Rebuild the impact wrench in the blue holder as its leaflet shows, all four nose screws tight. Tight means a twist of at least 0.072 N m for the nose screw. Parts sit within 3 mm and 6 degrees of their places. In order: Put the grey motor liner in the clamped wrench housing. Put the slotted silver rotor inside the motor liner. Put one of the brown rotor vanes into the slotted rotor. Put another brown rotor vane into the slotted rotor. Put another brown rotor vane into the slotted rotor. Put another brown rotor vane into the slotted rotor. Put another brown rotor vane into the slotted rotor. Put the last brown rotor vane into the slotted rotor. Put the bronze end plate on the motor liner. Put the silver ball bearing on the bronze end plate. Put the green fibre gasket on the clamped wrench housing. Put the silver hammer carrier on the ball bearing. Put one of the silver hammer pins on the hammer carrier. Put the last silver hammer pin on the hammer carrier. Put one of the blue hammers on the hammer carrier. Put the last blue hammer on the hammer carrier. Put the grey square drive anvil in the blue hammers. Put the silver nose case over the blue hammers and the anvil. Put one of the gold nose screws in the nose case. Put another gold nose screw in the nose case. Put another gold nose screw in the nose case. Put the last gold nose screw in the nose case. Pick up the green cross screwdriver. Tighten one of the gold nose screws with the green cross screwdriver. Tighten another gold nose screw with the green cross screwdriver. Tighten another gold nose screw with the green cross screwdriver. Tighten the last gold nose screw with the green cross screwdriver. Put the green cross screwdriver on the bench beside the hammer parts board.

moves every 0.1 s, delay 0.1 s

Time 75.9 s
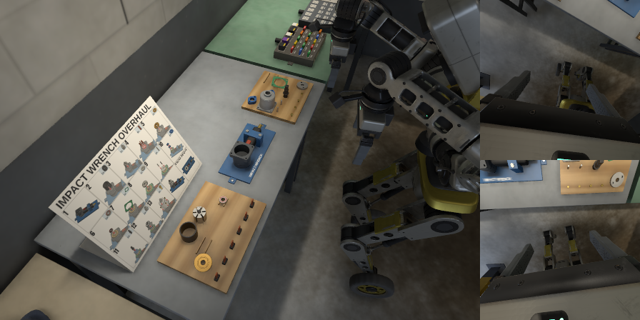C552 R573661461500600500522500597110e607638516 L572652380500600500523500597110e616609324

hold
R500498500 L500498500
R500493500e500493500 L500493500e500493500
R500485500e500485500 L500485500e500485500
R500479500e500480500 L500479500e500480500
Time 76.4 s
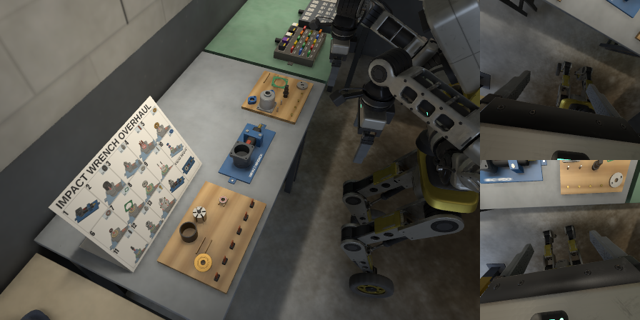C552 R573658461500600500522500597110e607635516 L572649380500600500523500597110e616606325

R500475500e500477499 L500475500e500478501
R500476500e500477499 L500476500e500478501
R500478500e500478499 L500478500e500479501
R500480500e500480500 L500480500e500480500
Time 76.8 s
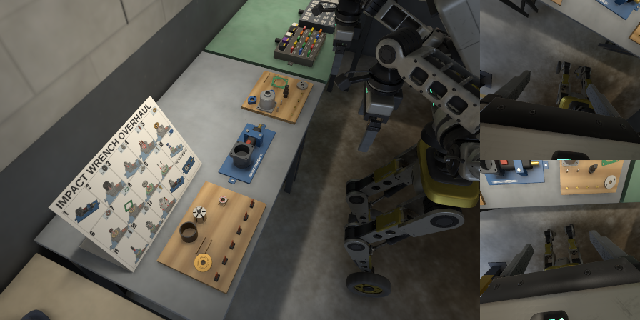C552 R573647461500600500522500597110e607625515 L572638380500600500523500597110e616597325

R500480500e500480500 L500481500e500480500
R500481500e500481500 L500481500e500480500
R500481500e500481500 L500481500e500480500
R500480500e500480500 L500480500e500480500
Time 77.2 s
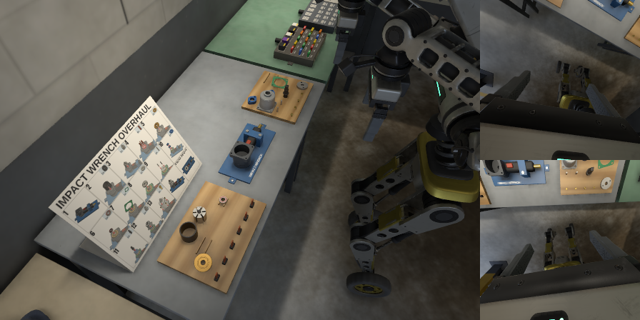C552 R573638461500600500522500597110e607616515 L572629380500600500523500597110e616588325

R500481500e500480500 L500480500e500480500
R500482500e500481501 L500482500e500481499
R500486500e500483502 L500486500e499482498
R500493500e500490502 L500493500e499488498
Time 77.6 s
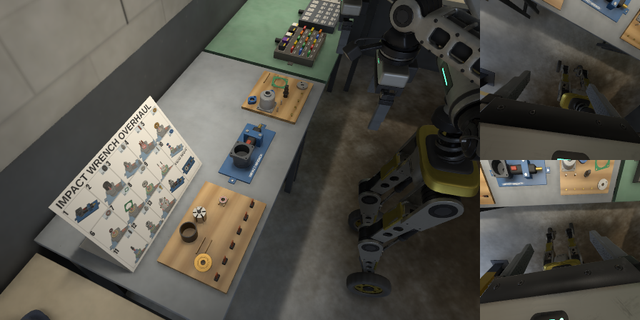C552 R573630461500600500522500597110e607608516 L572621380500600500523500597110e616579325

hold
hold
R500499500
hold
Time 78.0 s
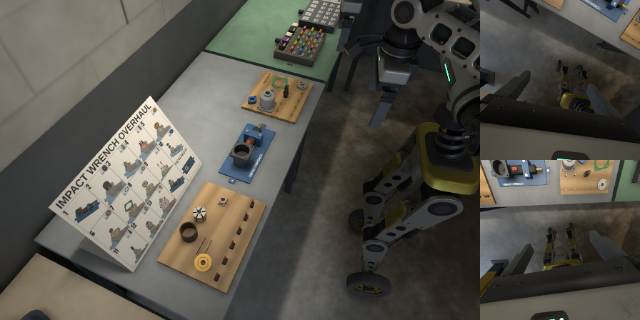C552 R573630461500600500522500597110e607607516 L572621380500600500523500597110e616578324

hold
B500500496
B500500486
B499500472
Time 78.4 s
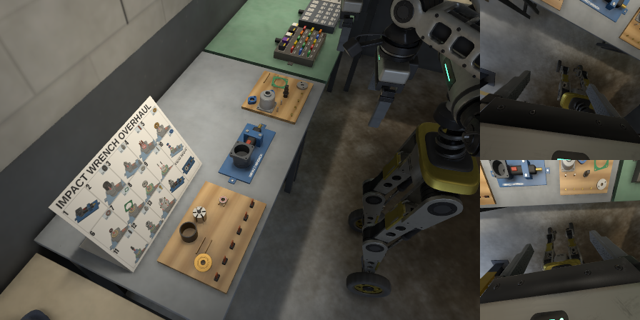C552 R573630462500600500523500597110e607607516 L572621381500600500524500597110e616578325

B498500458
B498500446
R501500501 L500499501 B498500438
B498500432
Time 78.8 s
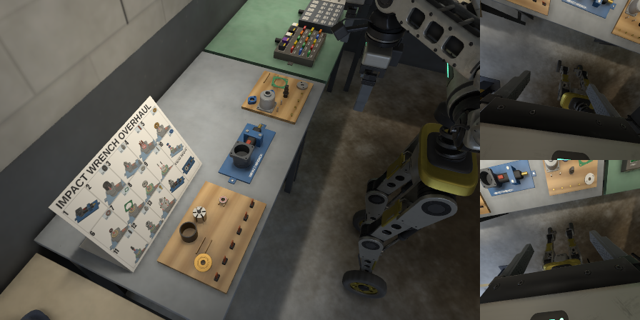C552 R582630476500600500539500592110e625607525 L567621397500600500539500592110e601578334

R500500501 L500500501 B498500429
B498500429
B498500432
B498501438
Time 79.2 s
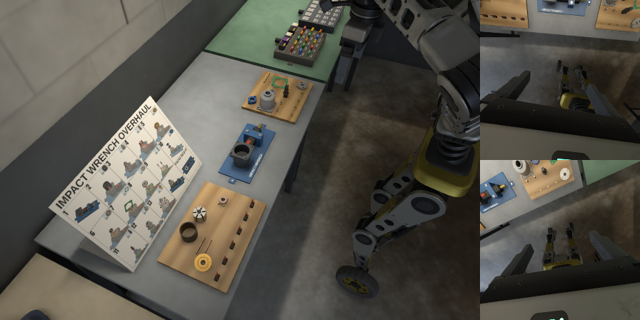C552 R597630493500600500558500581110e650607530 L565621419500600500558500581110e585578350

B499501446
L500500499 B499500457
B499500469
B499500483
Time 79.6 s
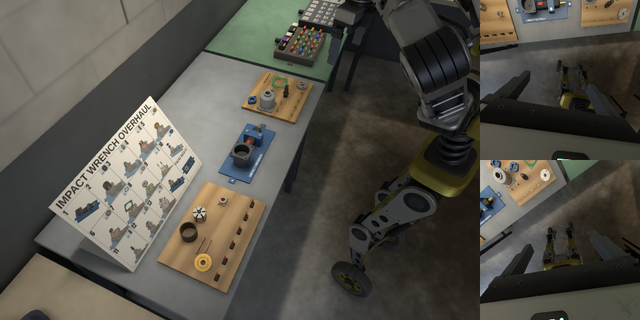C552 R608630502500600500569500573110e666607531 L567621432500600500569500572110e576578362

R499499498 L500500498 B503500498
B512500512
B526500526
L497501501 B540501538
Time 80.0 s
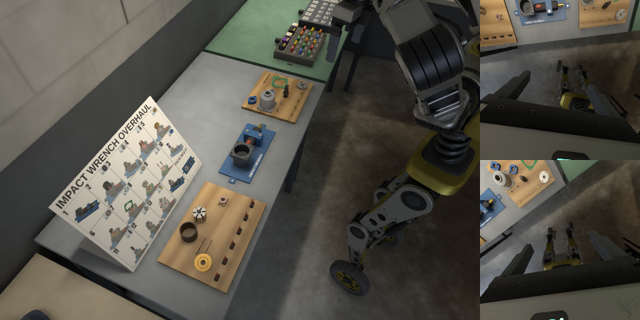C552 R603629502500600500567500575110e658607535 L563621432500600500567500574110e574578362

R497502502 B550502548
B556503555
B559503558
B558503557
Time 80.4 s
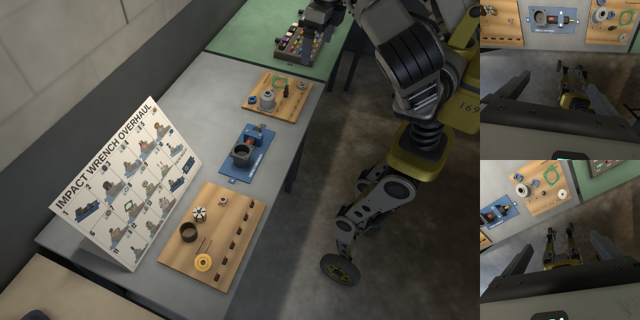C552 R570630507500600500554500584110e621607547 L543621430500600500554500584110e566578363

B553503552
B544502544
B532501533
B519501519
